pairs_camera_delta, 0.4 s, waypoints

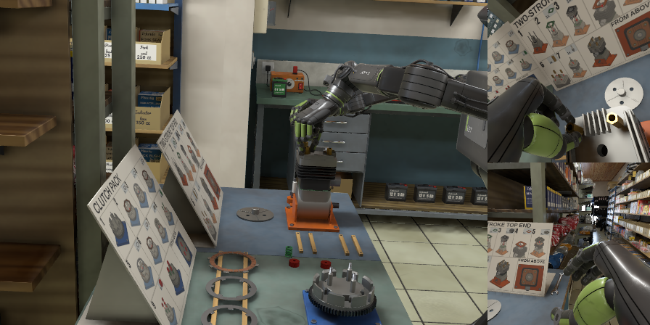R 196 -125 1949, -52 74 -43, -83 -56 3, 47, tips 15 16 124, 21 78 126, 4 78 126, -13 78 122, -28 80 109. L 173 -41 1614, -4 96 27, 96 -4 29, 2, tips 15 -35 125, 15 -60 126, 6 -43 74, -10 -40 66, -21 -39 60. Base. Camera 611, 5 -96 -27

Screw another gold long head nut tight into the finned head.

R: position x=+0 y=+0 z=-1 rotation rx=+0.1 ry=+0.0 rz=+0.0 grip=+1 thumb thumb_x=+0 thumb_y=+0 thumb_z=+0 index index_x=+0 index_y=+0 index_z=+0 middle middle_x=+0 middle_y=+0 middle_z=+0 ring ring_x=+0 ring_y=+0 ring_z=+0 little little_x=+0 little_y=+0 little_z=+0 | L: position x=+0 y=+0 z=+0 rotation rx=-0.9 ry=+19.3 rz=+5.3 grip=-2 thumb thumb_x=+2 thumb_y=-23 thumb_z=-9 index index_x=+4 index_y=+25 index_z=-10 middle middle_x=+0 middle_y=+0 middle_z=-3 ring ring_x=+0 ring_y=+0 ring_z=-3 little little_x=+0 little_y=+0 little_z=-3 | base forward=+0 left=+0 turn_left=+0.0
